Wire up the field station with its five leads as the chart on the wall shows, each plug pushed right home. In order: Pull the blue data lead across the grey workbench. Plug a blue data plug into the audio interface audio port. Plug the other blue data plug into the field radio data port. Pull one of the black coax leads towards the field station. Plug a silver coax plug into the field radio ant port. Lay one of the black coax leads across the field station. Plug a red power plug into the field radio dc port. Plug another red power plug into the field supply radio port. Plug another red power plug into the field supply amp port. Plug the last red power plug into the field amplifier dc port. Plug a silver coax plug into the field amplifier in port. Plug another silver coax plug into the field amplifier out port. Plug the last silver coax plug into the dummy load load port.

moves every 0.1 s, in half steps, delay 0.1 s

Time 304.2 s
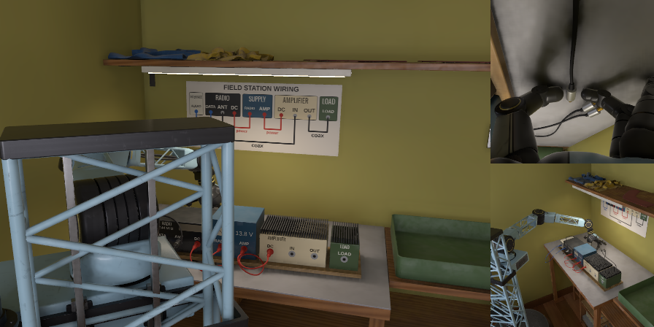C514 R479656640531595504496497600029t500473657i530626656m500525660r470624657e386566550

hold
R496500499t500500501m500499500
R491500499t500504500m500496500
Rt500505500m500495500
Ri500501499m500495500
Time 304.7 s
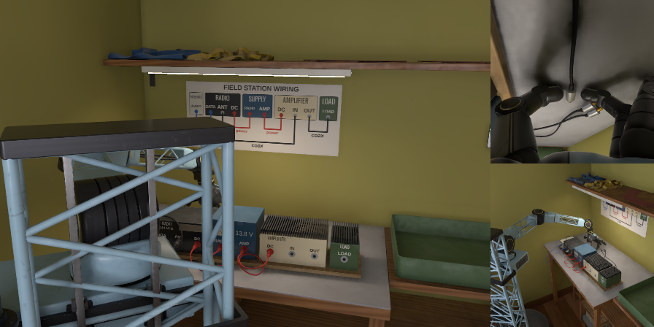C514 R478656640531595504496497600027t500474658i530624658m500524660r470624657e385566550

Rt500503500m500495500
Rt500503500m500495500
Rt500503500m500495500
R500500500500500500500t500504500m500495500
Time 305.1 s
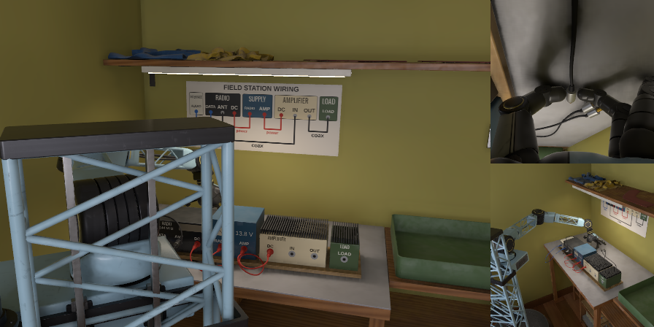C514 R478656640531595504496497600016t500478658i530624658m500517660r470624657e385566550

Rt500503498m500493496r500499501
Rt500512493i500497502m500480487r500496503
Rt500519486i500494505m500469476r500494505
Rt500521486i500491508m500468476r500492506
